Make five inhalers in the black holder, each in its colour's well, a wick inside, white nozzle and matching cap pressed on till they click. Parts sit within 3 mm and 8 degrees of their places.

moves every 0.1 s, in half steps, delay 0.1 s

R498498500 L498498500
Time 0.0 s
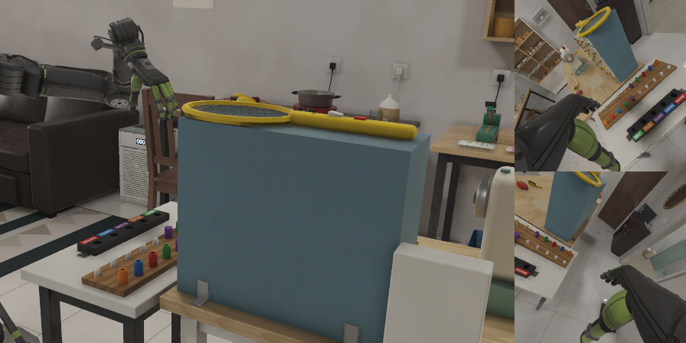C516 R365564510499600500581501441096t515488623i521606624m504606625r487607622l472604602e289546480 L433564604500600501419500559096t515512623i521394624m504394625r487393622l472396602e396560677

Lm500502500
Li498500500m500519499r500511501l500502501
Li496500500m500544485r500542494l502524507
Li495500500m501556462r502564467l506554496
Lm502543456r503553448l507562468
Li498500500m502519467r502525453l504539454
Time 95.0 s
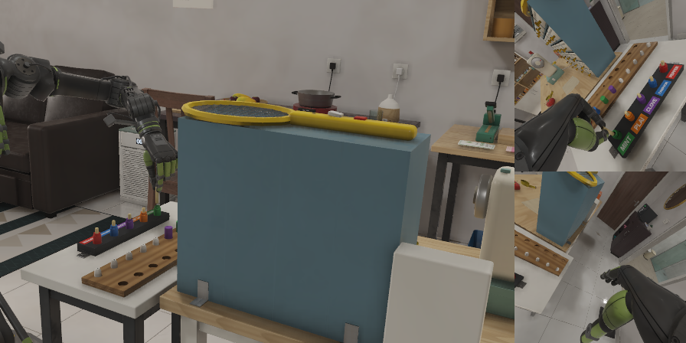C516 R376564501499600500581501441096t515488623i521606624m504606625r487607622l472604602e301546472 L440611596502600497436503577000t515463624i516445626m506456567r490458559l479459554e395563686

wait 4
L500498498
L503500496
L500502498
L498504500
L498506500
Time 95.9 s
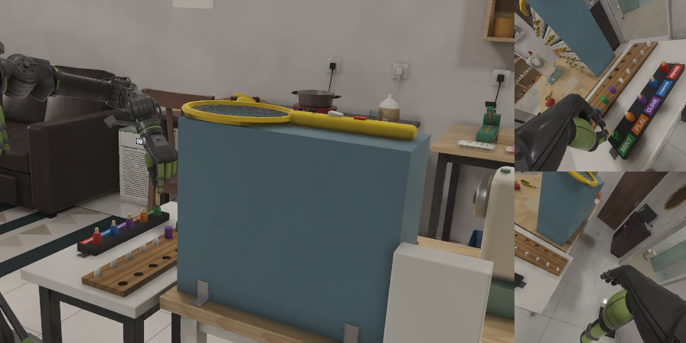C516 R376564501499600500581501441096t515488623i521606624m504606625r487607622l472604602e301546472 L441612595502600497436503577000t515463624i516445626m506456567r490458559l479459554e396564685

L498506500
L498504500
hold
hold
hold
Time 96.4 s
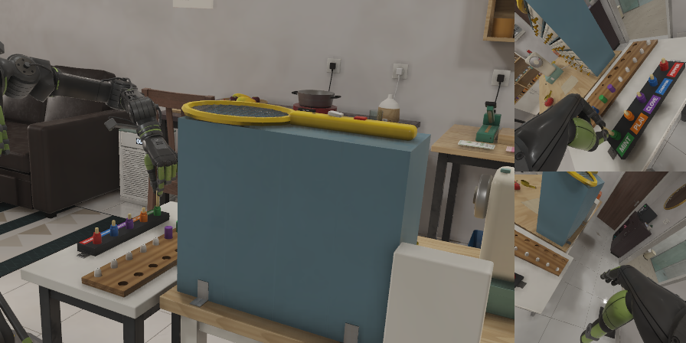C516 R376564501499600500581501441096t515488623i521606624m504606625r487607622l472604602e301546472 L441613595502600497436503577000t515463624i516445626m506456567r490458559l479459554e395565685

L498500500
L498504500
L496510501
L496512501
L496516501
L498522500
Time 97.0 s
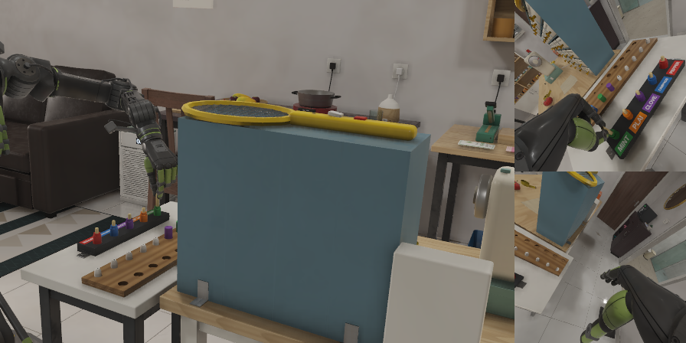C516 R376564501499600500581501441096t515488623i521606624m504606625r487607622l472604602e301546472 L441616596502600497436503577000t515463624i516445626m506456567r490458559l479459554e395565685

L498520500
L498514502
L498508502
hold
hold
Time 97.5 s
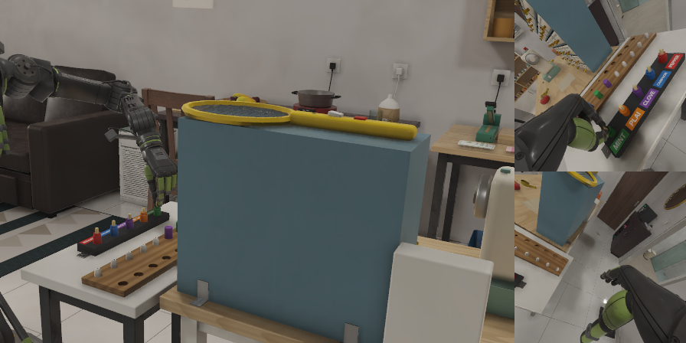C516 R376564501499600500581501441096t515488623i521606624m504606625r487607622l472604602e301546472 L440621596502600497436503577000t515463624i516445626m506456567r490458559l479459554e395566685

hold
Lt501497500i501504499
Lt500499500i500501500
Lt500502500i500498500
Lt500504499i499496499
Lt500505499i499495499
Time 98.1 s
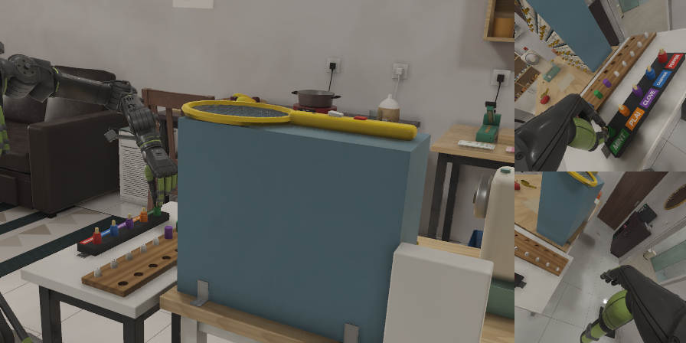C516 R376564501499600500581501441096t515488623i521606624m504606625r487607622l472604602e301546472 L440621596502600497436503577001t515466624i516443626m506456567r490458559l479459554e395566685

hold
Lt500501500i499496500m500500502r500500502l500500502
Li500498500m500502504r500501505l500502503
L496490499t500506501i499492500m500502504
L496476499i500493500m500501504r500502503l500502503
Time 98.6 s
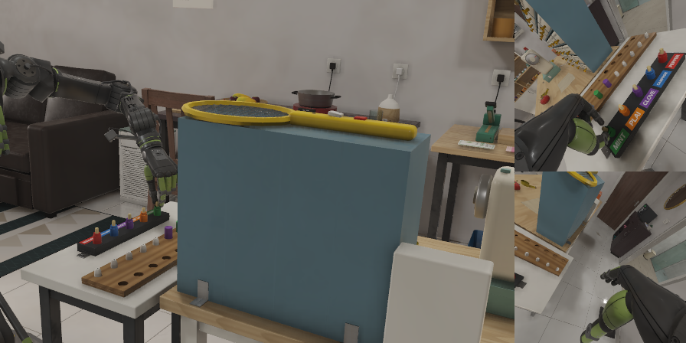C516 R376564501499600500581501441096t515488623i521606624m504606625r487607622l472604602e301546472 L440620596502600497436503577007t515469624i515437625m506458570r490459563l479461557e395566685

L495468485r500500502l500500502
L490472457t500502500i500498500r500500502
L486480430m500499502l500500501
L483488411e534548423
L481492400502500500500e536542409
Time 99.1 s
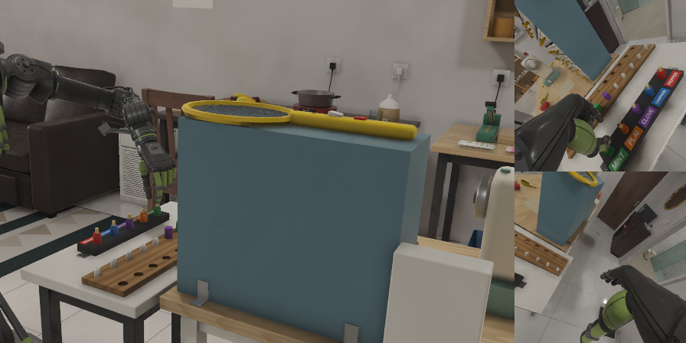C516 R376564501499600500581501441096t515488623i521606624m504606625r487607622l472604602e301546472 L439615585502600497436503577015t515474625i515432625m507457573r490460566l478461559e398571679

L480494398e532540402
L477498400
L477500402
L479502400
L479504400
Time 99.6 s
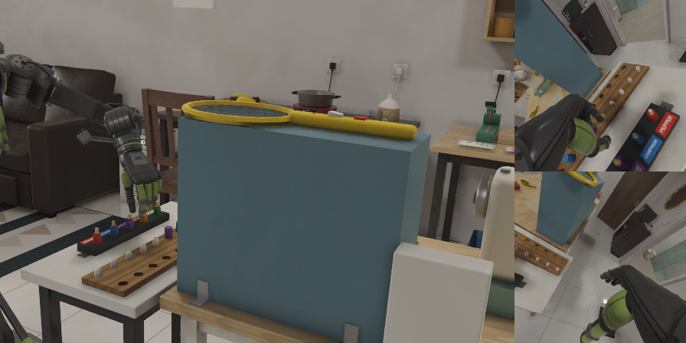C516 R376564501499600500581501441096t515488623i521606624m504606625r487607622l472604602e301546472 L433615554501600498436502577015t515474625i515431625m507457574r490460566l478461559e407583647

L479504400
L479506400500500500500
L479506400
L479510402
L480510408500500498500
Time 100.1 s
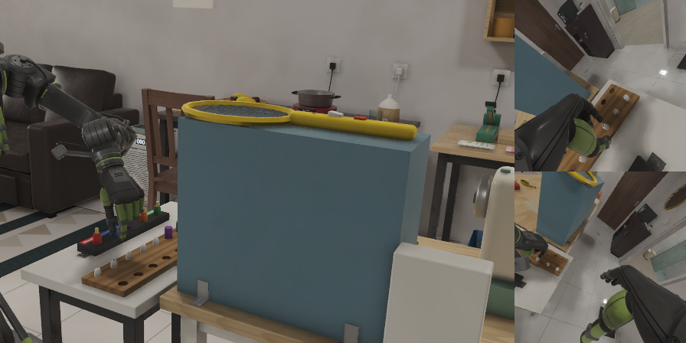C516 R376564501499600500581501441096t515488623i521606624m504606625r487607622l472604602e301546472 L429618526500600499436501577015t515474625i515431625m507457574r490460566l478461559e405585620

L480512414
L486512430500500500500
L490512449
L494512468
L497508485
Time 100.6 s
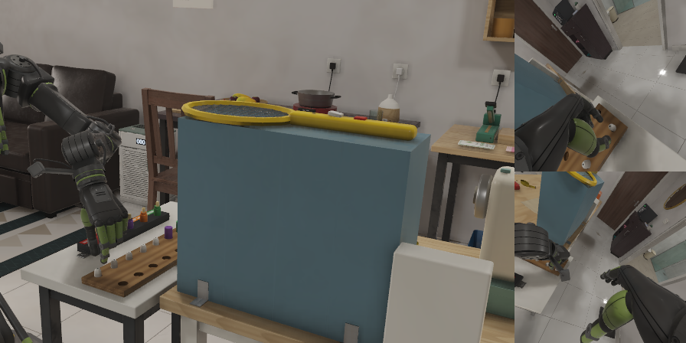C516 R376564501499600501581501441096t515488623i521606624m504606625r487607622l472604602e301546472 L425622508500600500436500577015t515474625i515431625m507457574r490460566l478461559e400584602

L499504496
hold
hold
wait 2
L499498504
L501498504
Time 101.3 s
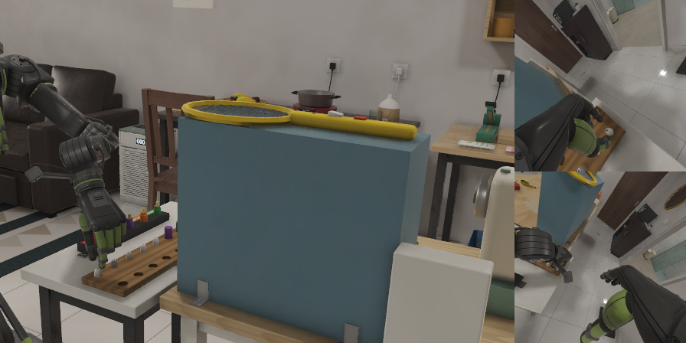C516 R376564501499600501581501441096t515488623i521606624m504606625r487607622l472604602e301546472 L425623508500600499436501577015t515474625i515431625m507457574r490460566l478461559e399584602

L501498504
hold
hold
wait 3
L498512502t500498500i500502500e500500500
L498526500t501493499i501506499m500500499r500500498l501499499e496504499
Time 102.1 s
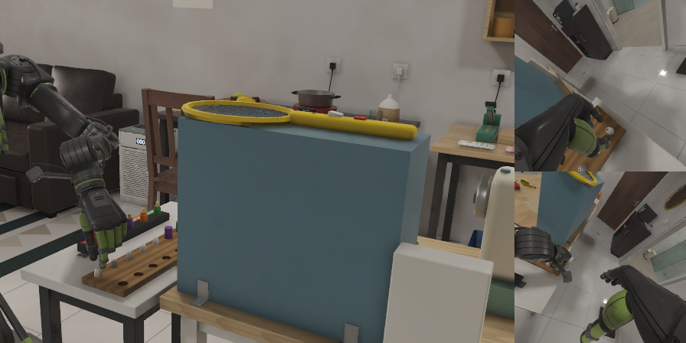C516 R376564501499600501581501441096t515488623i521606624m504606625r487607622l472604602e301546472 L426624508501600499436501577015t515474625i515432625m507457574r490460566l478461559e399584602

L498526500t500498500i500501500m500499501r499500500l501500500
L498516500t500494499i500505499m500500499r500500499l501500499
Lt499500500i499501500m500500501r500500501l500500501
Lt500497499i500503499
Lt500498501i500502501
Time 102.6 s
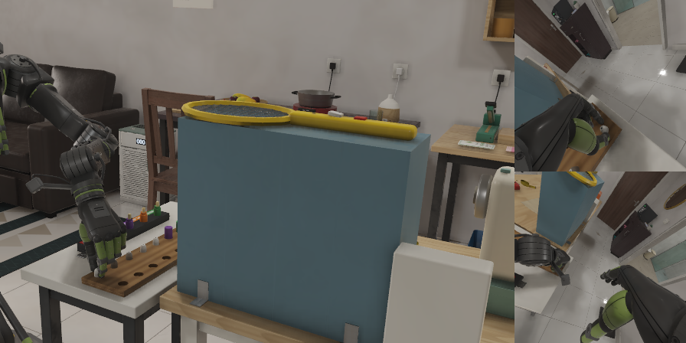C516 R376564501499600501581501441096t515488623i521606624m504606625r487607622l472604602e301546472 L425628508500600499436501577007t515469624i515436625m507457574r490460566l479461559e398585602

hold
Lt500498501i500502501
Lt500495500i501505500
Lt500494500i501506500
Lt500498500i501506500
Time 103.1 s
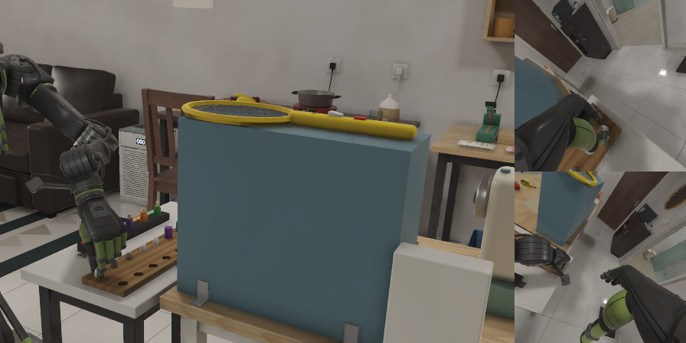C516 R376564501499600501581501441096t515488623i521606624m504606625r487607622l472604602e301546472 L425628508500600499436501577002t515466625i516440626m507457574r490460566l479461559e398585602

Lt500495498i500504498
Lt501491497i501508497m500500497r500500497l500500498
Li501506497l501500497
Lt501490497i501508497m500500497r500500497
Lm500500497r500500497l501499497
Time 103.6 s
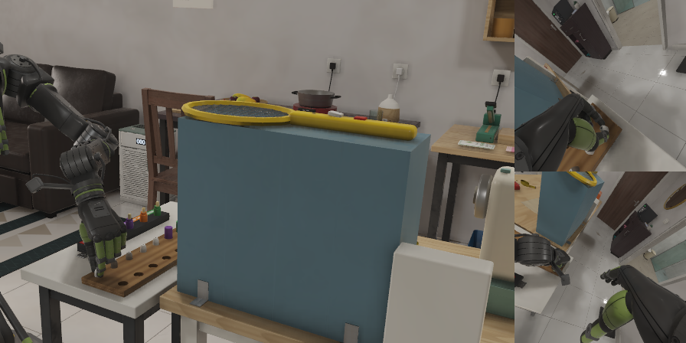C516 R376564501499600501581501441096t515488623i521606624m504606625r487607622l472604602e301546472 L425628508500600499436501577001t515465625i516441625m507457571r490460563l479461557e398585602

Lt501492498i501507498m500500497r500500497
L500498502t501494498i501505499m500500497l500500498
L500496502r500499498l500500499
L500486502
L498476508r500499500
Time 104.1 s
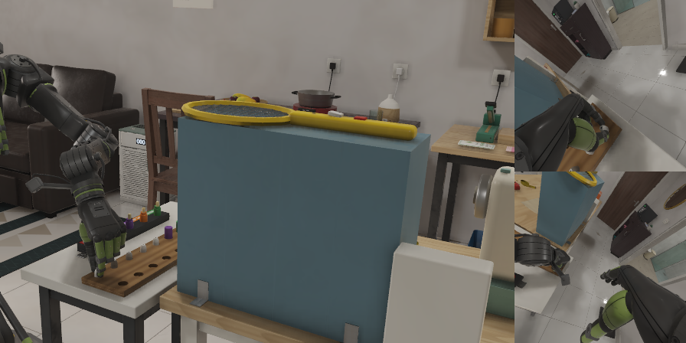C516 R376564501499600501581501441096t515488623i521606624m504606625r487607622l472604602e301546472 L425627508500600499436501577001t515465624i516440626m507457568r490459560l479460554e399585602

L493470527
L486468550
L480468571
L477468585
L476470591i501507498
